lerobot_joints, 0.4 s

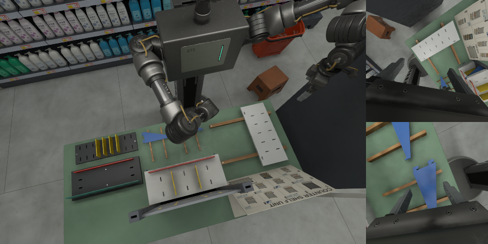R joints 86 -9 -129 116 -71 -6 134, 301 -119 37, -6 -34 -94, -98 18 0, 80. L joints 158 50 -135 126 -78 38 -162, 381 380 428, 0 0 -100, 71 -70 0, 110. Torso joints 742. Base. Camera 667 -220 1109, -35 8 -93, 23 97 -1
{"right_j1.pos": 85.5, "right_j2.pos": -9.0, "right_j3.pos": -129.2, "right_j4.pos": 116.3, "right_j5.pos": -71.2, "right_j6.pos": -6.5, "right_j7.pos": 134.5, "right_grip.pos": 73, "left_j1.pos": 158.0, "left_j2.pos": 50.2, "left_j3.pos": -135.4, "left_j4.pos": 126.1, "left_j5.pos": -78.1, "left_j6.pos": 38.2, "left_j7.pos": -161.6, "left_grip.pos": 100, "t1.pos": 742.4, "forward.pos": 0.0, "left.pos": 0.0, "turn_left.pos": 0.0}

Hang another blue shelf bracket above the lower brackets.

{"right_j1.pos": 81.0, "right_j2.pos": -9.4, "right_j3.pos": -131.9, "right_j4.pos": 110.6, "right_j5.pos": -70.2, "right_j6.pos": -9.1, "right_j7.pos": 130.8, "right_grip.pos": 73, "left_j1.pos": 158.0, "left_j2.pos": 50.2, "left_j3.pos": -135.4, "left_j4.pos": 126.1, "left_j5.pos": -78.1, "left_j6.pos": 38.2, "left_j7.pos": -161.6, "left_grip.pos": 100, "t1.pos": 742.4, "forward.pos": 0.0, "left.pos": 0.0, "turn_left.pos": 0.0}
